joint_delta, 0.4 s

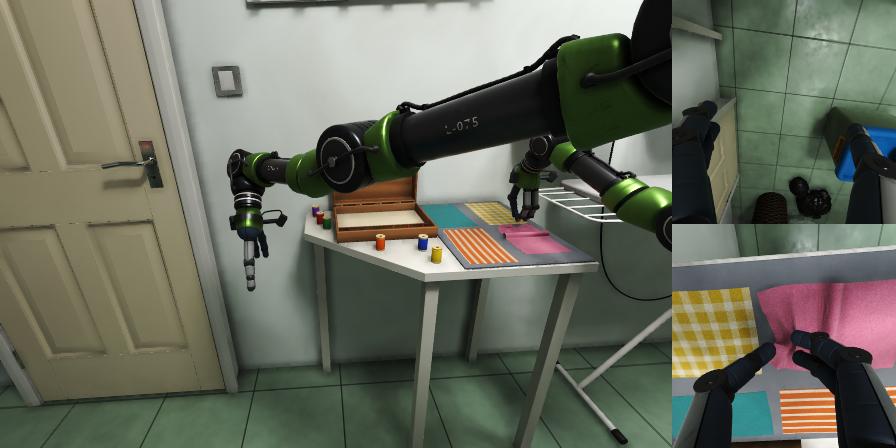R joints -14 36 78 -9 -75 -167, 714 -80 834, 0 0 -100, -100 0 0, 15, tips 0 -17 145, 12 15 147, -12 15 146. L joints 42 64 21 -28 -115 -47, 529 683 818, 0 0 -100, -100 0 0, 126, tips 0 75 145, 12 -74 147, -12 -74 147. Torso joints 494. Base. Camera -145 524 1200, 92 -5 -39, -7 -100 -4

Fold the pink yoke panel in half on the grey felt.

R502514448500538504485t500515494i500488496m500488497 L500500500500500500500 B500500500
